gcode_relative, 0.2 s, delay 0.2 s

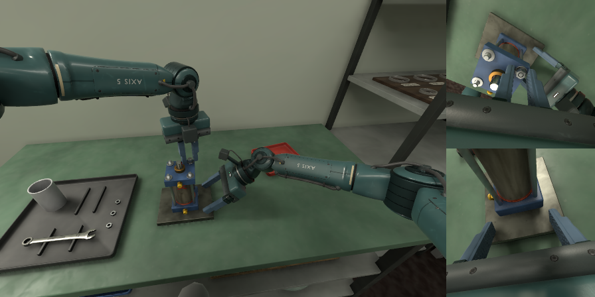R 493 -12 29, 0 79 -62, 100 -1 0, 85. L 523 28 165, -1 1 -100, 28 -96 -2, 21. Base. Camera 113 -11 501, 79 -10 -61, -13 -99 0

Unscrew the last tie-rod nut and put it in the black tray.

T2 G91 G1 X-0.3 Y-0.1 Z-0.1 A0.1 B0.3 C-25.8 S20.6
